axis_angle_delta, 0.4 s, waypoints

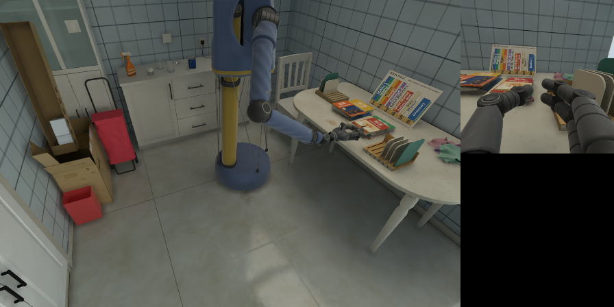R 696 -483 873, 92 38 1, 38 -92 -1, 14, tips 0 -19 177, 15 18 178, -15 17 178. Base. Camera -89 -1807 1754, -2 77 -64, 100 3 1

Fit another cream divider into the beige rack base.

position: -1.4 14.8 0.1; rotation: -0.15 0.18 0.97 3.6; thumb: 0.0 0.0 0.0; index: 0.0 0.0 0.0; middle: 0.0 0.0 0.0
